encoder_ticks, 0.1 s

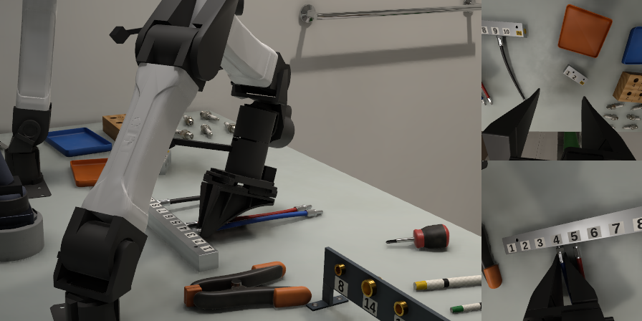R joints 40 40 80 79 86 35, 276 -68 820, -30 -17 -94, -10 98 -14, 10. L joints 12 7 89 84 91 10, 311 242 955, 0 2 -100, 4 100 2, 75. Camera -97 -1124 1278, 36 88 -30, 93 -37 2
2508,2501,2964,2951,3029,2449,10,2184,2128,3064,3003,3082,2160,75

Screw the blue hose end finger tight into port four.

2523,2520,2934,2982,3055,2480,25,2184,2128,3064,3003,3082,2160,75
